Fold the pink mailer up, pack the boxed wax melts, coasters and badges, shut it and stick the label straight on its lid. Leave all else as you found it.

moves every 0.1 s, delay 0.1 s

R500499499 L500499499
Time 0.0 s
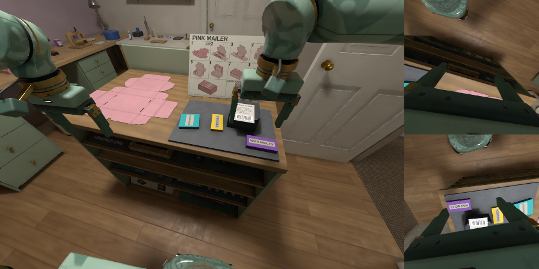C547 R536560319500600501401500516110e596504278 L421568316500600501401500515110e369526267 E509547

R500496499 L500496499
R500489498e499490497 L500489499e500496500
R500480498501500500500e497481494 L500481499501500500500e500489499
R499474498e496476493 L499475497e501484499
R500473498e495476494 L499472498e502482500
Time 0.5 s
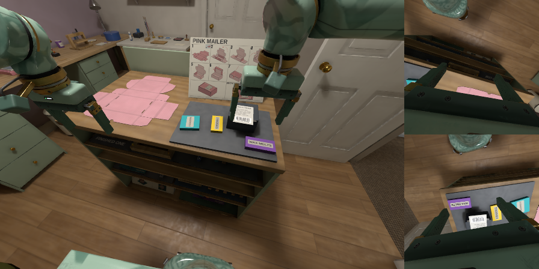C547 R536559321500600501401500516110e595503279 L421566319500600502401500515110e369528269 E509547

R500475501e495476494 L500475500e502480500
R500479501e495478495 L500479501e502481500
R500483500e496481496 L500482501e502483500
R500490500e497486498 L500489500e502487500
R501497501499500500500 L500497500
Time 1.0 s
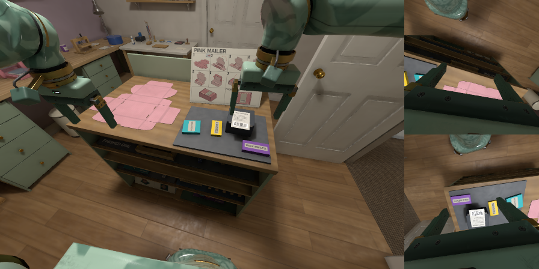C547 R537560326500600501401500516110e594504281 L422567324500600501401500515110e371530274 E509547

L500500500499500500500
hold
hold
hold
L500499499 B500501500
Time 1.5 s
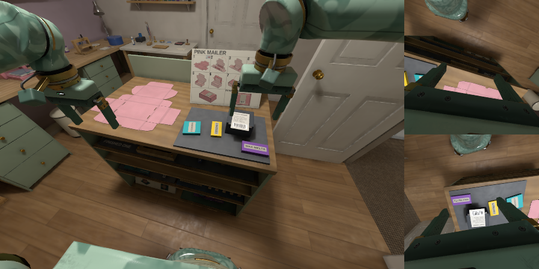C547 R537561327500600500401500516110e593504282 L422568324500600500401500515110e371530275 E509547

B502506499
B505513499
B507520498
B510527498
B512533497
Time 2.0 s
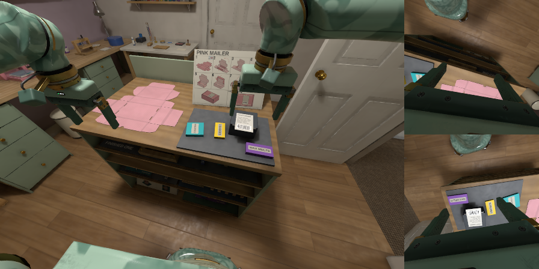C547 R537561327500600500401500516110e593504282 L422568324500600500401500515110e371530275 E509547

B514539496
B516545495
B519551495
B520556495
B521559495
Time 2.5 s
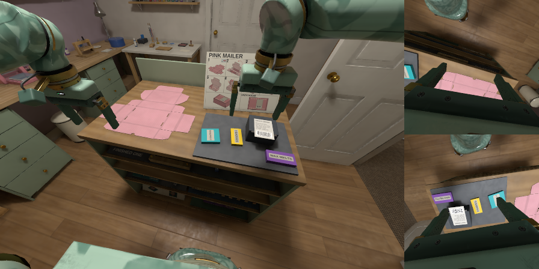C547 R537561327500600500401500516110e593504281 L422568324500600500401500515110e371530275 E509547

B523562494
B524565494
R500500500 B525568494
B524568494
B525568494
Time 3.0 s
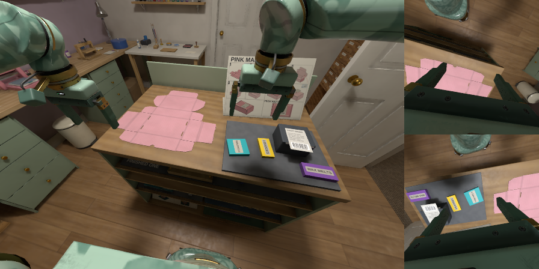C547 R537561326500600500401500516110e594504281 L422568324500600500401500515110e372530274 E509547

B525568493
B524566493
B523565494
B523562495
B522559495
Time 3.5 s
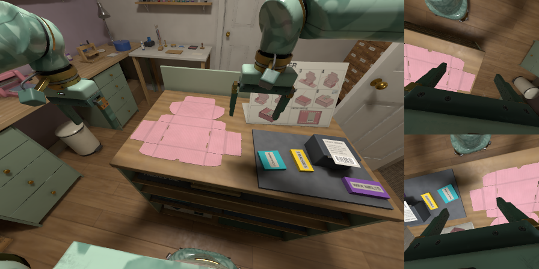C547 R537561327500600500401500516110e594504282 L422568324500600500401500515110e372530275 E509547

B520554495
B518550495
B516545495
B514539496
B512532497
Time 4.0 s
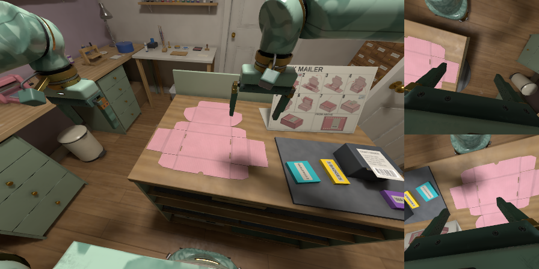C547 R537561326500600500401500516110e594504281 L422568324500600500401500515110e372530274 E509547

B509525498
B507519498
B504512499
hold
hold
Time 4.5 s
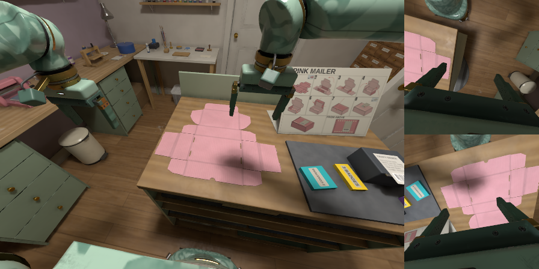C547 R537561326500600500401500516110e594504281 L422568324500600500401500515110e372530274 E509547

hold
hold
hold
E498500
E481500
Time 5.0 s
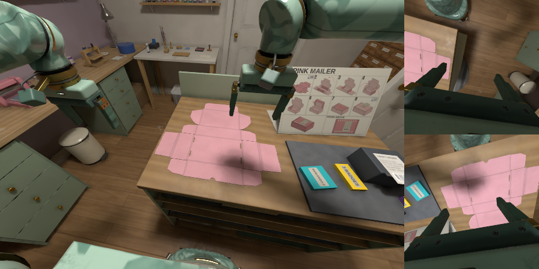C547 R537561327500600500401500515110e593504282 L422568324500600500401500515110e371530274 E509547

E453500
E423500
E408500
E415500
E441500
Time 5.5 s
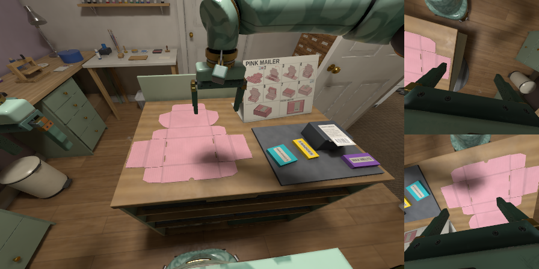C547 R501561333500600500402500480110e569504311 L394568291500600500402500480110e364530227 E488547

hold
hold
hold
hold
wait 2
L522508516503500499500
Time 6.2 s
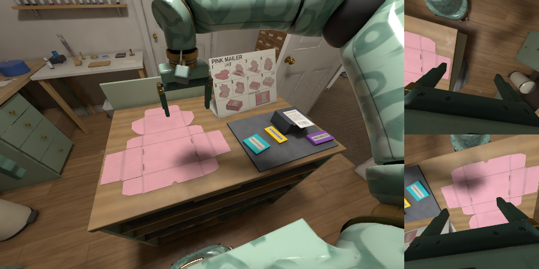C547 R489561333500600500405500470110e560504318 L388568279500600500405500469110e365530212 E482547

L543517533506500497500
L552521540507501496500
L553521541508501496500
L553521540508501496500
L553521539508501496500
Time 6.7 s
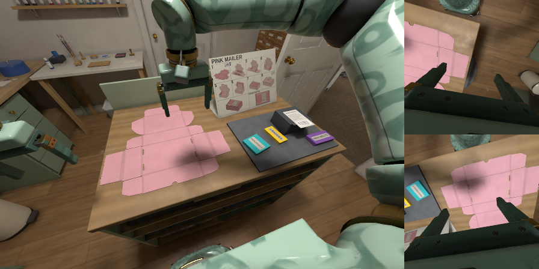C547 R489561333500600500405500470110e560504318 L410577297505599510405508471110e368532233 E482547

L553521540509501496500
L552521540509501495500
L548519536508500496500
L541516530507500497500
L526509518
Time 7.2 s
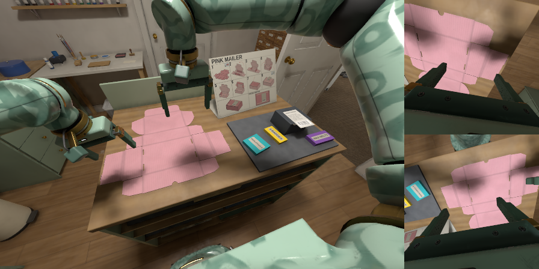C547 R489561333500600500405500470110e560504318 L437588317512597523405518473110e379539255 E482547

hold
L501500500501500499500
hold
L500500500
hold
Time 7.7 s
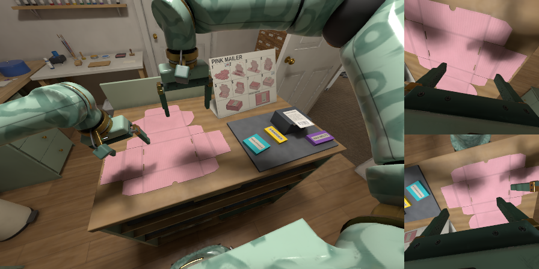C547 R489561333500600500405500470110e560504318 L441590320514596526406520474110e380540256 E482547

R500500499
R497500496499502502500
R494501493497504504500e501502501
R491501491495506505500e500500500
R487501488493509506500e499502501
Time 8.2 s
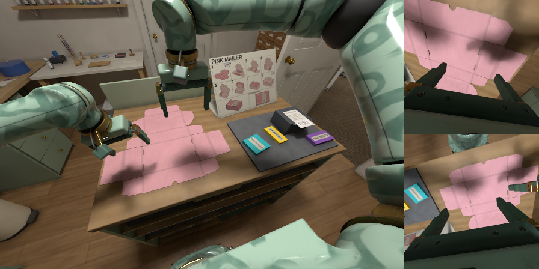C547 R488561331496600497404495474110e560505318 L441590320514596526406520474110e380540256 E482547

R484501484491511508500e501504502
R481500481488514510500e504505502
R478498478485517511500e503505502
R475495476482520511500e502505502
R471491474479523512500e503505502
